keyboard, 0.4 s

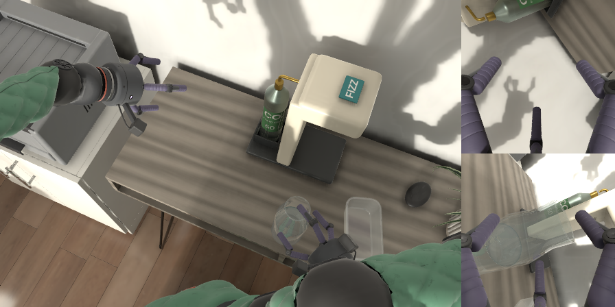R 150 907 262, -51 17 84, -8 -99 15, 102. L -140 742 505, 65 64 41, -44 76 -48, 101. Camera 1069, 0 91 42, 100 0 0

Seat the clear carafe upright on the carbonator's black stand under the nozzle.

R> a5 f7 w8
